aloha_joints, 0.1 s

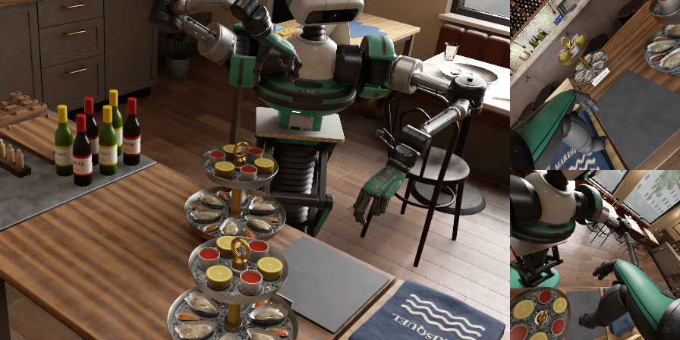R joints 141 49 -110 96 -24 89 118, 356 -126 498, -1 -1 -100, -37 93 -1, 79, tips 15 0 124, 23 93 125, 6 93 125, -10 40 66, -22 39 60. L joints 95 52 -98 95 96 -48 -8, 542 144 220, -1 1 -100, -65 76 1, 50, tips 15 -14 125, 24 -79 125, 6 -79 125, -10 -40 66, -21 -39 60. Torso joints 322. Base. Camera 1949 -236 1061, -88 5 -46, 0 100 9
[1.666, 0.907, -1.704, 1.662, 1.679, -0.838, -0.148, 0.52, 0.015, -0.014, 0.125, 0.024, -0.079, 0.125, 0.006, -0.079, 0.125, -0.010, -0.040, 0.066, -0.021, -0.039, 0.060, 2.463, 0.853, -1.913, 1.677, -0.423, 1.546, 2.067, 0.82, 0.015, 0.000, 0.124, 0.023, 0.093, 0.125, 0.006, 0.093, 0.125, -0.010, 0.040, 0.066, -0.022, 0.039, 0.060, 0.322, 0.000, 0.000, 0.000]

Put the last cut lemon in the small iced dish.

[1.665, 0.906, -1.705, 1.661, 1.679, -0.837, -0.148, 0.53, 0.015, -0.014, 0.124, 0.024, -0.079, 0.126, 0.006, -0.079, 0.125, -0.010, -0.040, 0.065, -0.021, -0.039, 0.060, 2.499, 0.783, -1.880, 1.538, -0.375, 1.644, 2.092, 0.82, 0.015, 0.000, 0.124, 0.023, 0.094, 0.125, 0.006, 0.094, 0.125, -0.010, 0.040, 0.066, -0.021, 0.039, 0.060, 0.322, 0.000, 0.000, 0.000]
